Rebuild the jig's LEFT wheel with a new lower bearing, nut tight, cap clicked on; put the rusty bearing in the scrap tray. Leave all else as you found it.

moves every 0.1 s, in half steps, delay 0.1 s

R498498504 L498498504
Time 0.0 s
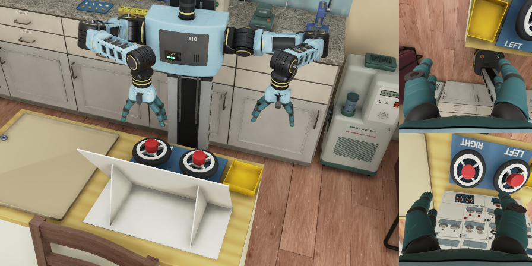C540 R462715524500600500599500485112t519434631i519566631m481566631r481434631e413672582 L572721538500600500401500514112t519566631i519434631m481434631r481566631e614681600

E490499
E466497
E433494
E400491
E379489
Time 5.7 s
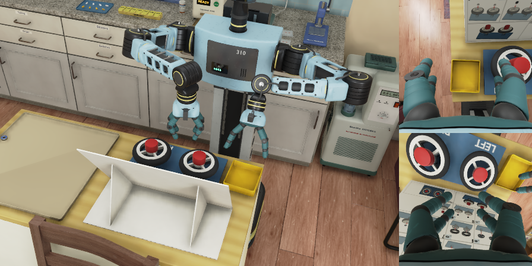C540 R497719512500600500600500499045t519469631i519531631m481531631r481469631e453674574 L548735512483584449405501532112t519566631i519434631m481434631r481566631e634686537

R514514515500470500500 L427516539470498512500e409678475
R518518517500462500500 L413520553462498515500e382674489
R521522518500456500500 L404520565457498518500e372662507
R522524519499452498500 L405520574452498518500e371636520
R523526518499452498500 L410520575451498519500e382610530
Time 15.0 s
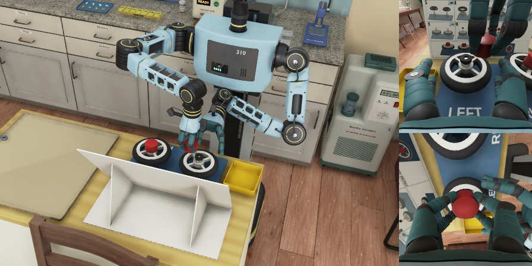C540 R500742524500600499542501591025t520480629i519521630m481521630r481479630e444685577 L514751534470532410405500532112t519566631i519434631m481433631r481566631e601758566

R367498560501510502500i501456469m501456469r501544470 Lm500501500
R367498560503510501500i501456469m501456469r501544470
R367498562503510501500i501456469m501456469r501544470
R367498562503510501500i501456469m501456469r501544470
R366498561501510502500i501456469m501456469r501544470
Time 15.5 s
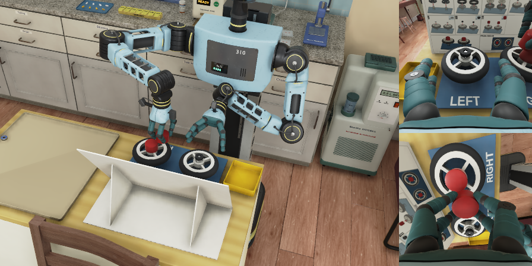C540 R474741535500600500548500588025t520480629i519521630m481521630r481479630e426687596 L515751537471537412405500532112t519566631i519434631m481434631r481566631e600759570

R367498560501510502500i501456469m501456469r502544470
R367498560501510502500i502456469m502456469r502544470
R366498561501510502500t498528486i502456469m502456469r502544470
R366498561501510502500i502456469m502456469r502544470
R367504560501510502500i502456469m502456469r502544470
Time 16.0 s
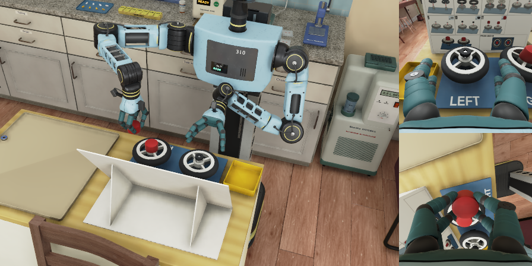C540 R447741547500600500554500584025t520480629i519521630m481521630r481479630e418690618 L515751538471537412405500532112t519566631i519434631m481434631r481566631e600759570

R369512561501510502500i502456469m502456469r502544470
R374530558501510502500i502456469m502456469r502544470
R380550557501510502500i502456469m502456469r502544470
R396576549501508502500i502456469m502456469r502544470
R416598539501506502500i502456469m502456469r502544470
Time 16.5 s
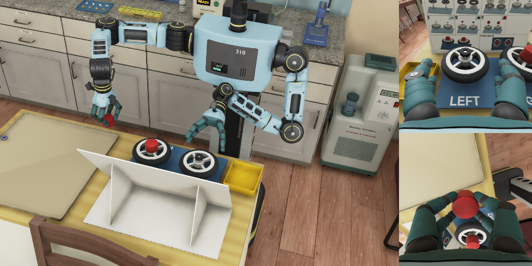C540 R421745558501600500559500581025t519480629i519521630m481521630r481479630e416693635 L515751538471537412405500532112t519566631i519434631m481434631r481566631e600759570

R442606527i502456469m502456469r502544470
R462604519t498528487i502456469m502456469r502544470
R481584512499502503500i502456469m502456469r502544470
R493562507i502456469m502456469r502544470
R499534503i502456469m502456469r502544470
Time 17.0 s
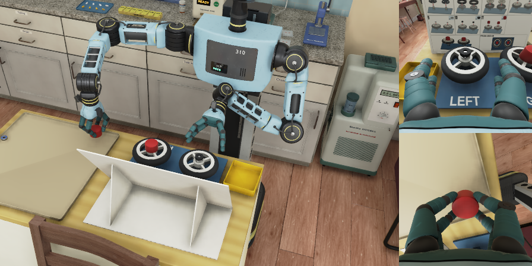C540 R409765564500600501561499579025t519479630i519521630m481521630r481479630e417696638 L515751538471537412405500532112t519566631i519434631m481434631r481566631e600759570

R501516502i502456469m502456469r502544470
Ri502456469m502456469r502544470
Ri502456469m502456469r502544470
Ri502456469m502456469r502544470
Ri502456469m502456469r502544470
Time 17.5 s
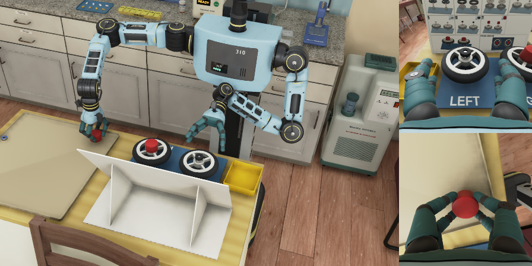C540 R408769564500600500562500579025t519479630i519521630m481521630r481479630e417697638 L515751538471537412405500532112t519566631i519434631m481434631r481566631e600759570

Ri502456469m502456469r502544470
Ri502456469m502456469r502544470
R504496500i502456469m502456469r502544470 L504500500
Ri502456469m502456469r502544470
Ri502456469m502456469r502544470
Ri502456469m502456469r502544470
Ri502456469m502456469r502544470
Ri502456469m502456469r502544470
Ri502456469m502456469r502544470
R503500501i502456469m502456469r502544470
R503504501i502456469m502456469r502544470
R503508501i502456469m502456469r502544470
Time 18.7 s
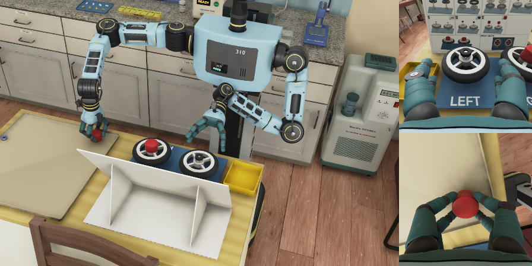C540 R408769564500600500562500579025t519479630i519521630m481521630r481479630e417697638 L515751537471537412405500532112t519566631i519434631m481434631r481566631e601759570

R501510502i502456469m502456469r502544470
R501510502i502456469m502456469r502544470
R501510502i502456469m502456469r502544470
R503512501i502456469m502456469r502544470
R503512501i502456469m502456469r502544470
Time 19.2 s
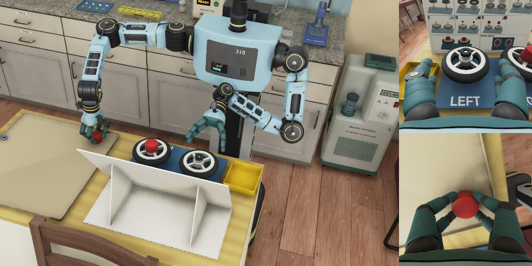C540 R408771564500600500562500579025t519479630i519520630m481521630r481479630e417697637 L515751537471537412405500532112t519566631i519434631m481434631r481566631e601759570

R503498501i502456469m502456469r502544470
Ri502457470m502456470r502544470
Ri502457470m502456470r502544470
Ri502456470m502456470r502544470
Ri502456470m502456470r503544470
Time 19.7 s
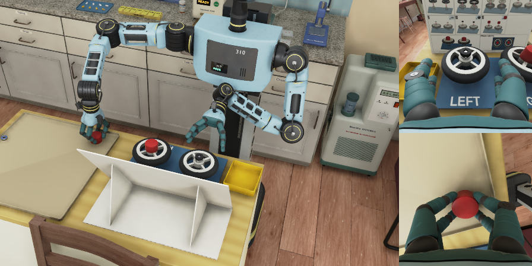C540 R408771564500600500562500579025t519479630i519520630m481521630r481479630e417697637 L515751537471537412405500532112t519566631i519434631m481434631r481566631e601759570

Ri502456470m502456470r503544470
Rt499515495i502475489m502474489r502526489
Rt500501500i500501500m500501500r500501500
Rt500498500i500502500m500502500r500498500
Rt500496500i500504500m500503500r500496500
Rt500493500i500506500m500506500r500494500
Rt499492500i500508500m500507500r500493500
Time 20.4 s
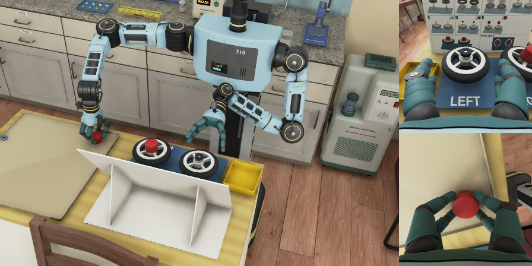C540 R408771564500600500562500579031t519476630i519524630m481524630r481476631e417697637 L515751537471537412405500532112t519566631i519434631m481434631r481566631e601759570

R501492502t499495500
R502482503t499498501i500503501
R503464501500502500500m500501501
R503442501500506500500r500500501
R510420496500514500500
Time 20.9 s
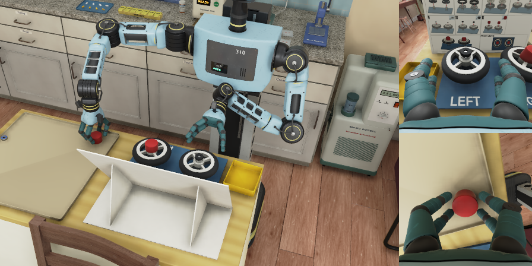C540 R408769564500600500562500578045t518469631i519531631m481531631r481469631e417697638 L515751537471537412405500532112t519566631i519434631m481434631r481566631e601759570

R520404494500526500500
R540400484500536500500
R561408473500542500500
R583424462500546500500
R602442452500546500500
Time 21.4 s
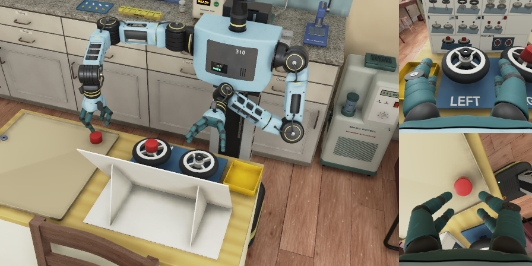C540 R413752561500600500575501566045t518469631i519531631m481531631r481469632e417695638 L515751537471537412405500532112t519566631i519434631m481434631r481566631e601759570

R615460446500546500500
R625476443502544499500e502488421
R628486441500542500500e506490411
R630494440499542498500e513486404
R630496440499540498500
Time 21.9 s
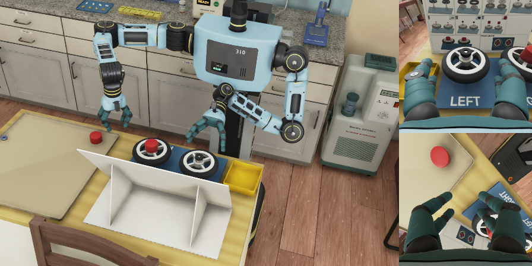C540 R435744551499600500591501540045t518469631i519531631m481531631r481470632e417693625 L515751537471537412405500532112t519566631i519434631m481434631r481566631e601759570

R631498441499540498500
R630498440499540498500
R631500441499540498500
R631500441499540498500
R633500440499540498500
